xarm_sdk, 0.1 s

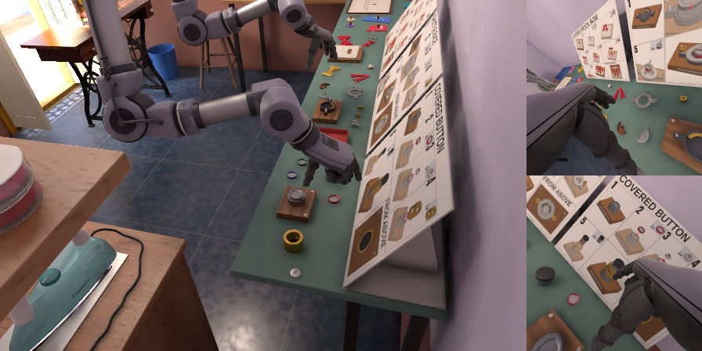R 469 -371 118, 0 0 -100, 100 0 0, 71, tips 15 -12 123, 26 104 124, 5 43 75, -11 40 68, -27 37 63. L 487 212 133, 0 0 -100, -77 -64 0, 96, tips 15 12 123, 26 -105 124, 5 -106 125, -16 -106 122, -40 -102 103. Base. Camera 390 -1017 696, -9 76 -65, 99 3 -10
right.set_servo_cartesian([468.5, -371.0, 117.9, 180.0, 0.0, 90.0])
right.set_gripper_position(630)
right.move_thumb(15.0, -12.2, 123.0)
right.move_index(25.8, 104.4, 124.5)
right.move_middle(5.0, 43.4, 74.9)
right.move_ring(-11.2, 39.9, 68.0)
right.move_little(-26.8, 36.9, 62.9)
left.set_servo_cartesian([487.3, 212.4, 133.4, 180.0, 0.2, -49.9])
left.set_gripper_position(850)
left.move_thumb(15.0, 12.0, 123.1)
left.move_index(25.9, -105.4, 124.4)
left.move_middle(5.0, -106.2, 125.3)
left.move_ring(-16.1, -106.3, 121.7)
left.move_little(-39.7, -102.0, 103.2)
base.move(0.0, 0.0, 0.0)

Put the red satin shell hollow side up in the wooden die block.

right.set_servo_cartesian([469.1, -368.2, 114.9, 180.0, 0.0, 91.0])
right.set_gripper_position(592)
right.move_thumb(15.0, -9.2, 124.0)
right.move_index(24.8, 96.4, 125.5)
right.move_middle(5.0, 43.3, 74.6)
right.move_ring(-11.2, 39.7, 65.7)
right.move_little(-26.8, 37.8, 59.9)
left.set_servo_cartesian([487.4, 212.5, 133.1, 180.0, 0.2, -49.9])
base.move(-0.1, 0.2, 0.0)
